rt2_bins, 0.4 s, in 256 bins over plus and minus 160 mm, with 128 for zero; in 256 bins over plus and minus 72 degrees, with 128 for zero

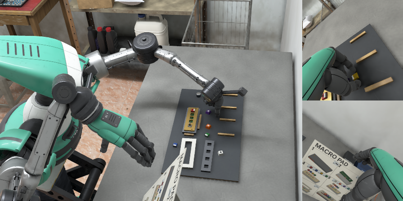R 469 -279 387, 0 0 -100, 100 0 0, 96, tips 15 -12 123, 21 106 124, 4 106 125, -13 107 122, -28 104 102. L 616 286 24, 0 0 -100, 11 -99 0, 10, tips 15 -29 125, 16 -65 126, 7 -43 74, -10 -40 66, -21 -39 59. Base. Camera 743 -859 1077, -25 72 -65, 97 24 -10

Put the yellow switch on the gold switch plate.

0 128 128 128 128 128 128 0 128 128 128 128 128 128 128 128 128 128 128 128 128 128 128 128 127 127 128 128 128 245 128 124 128 128 131 128 128 128 128 128 128 128 128 128 128 128 128 128
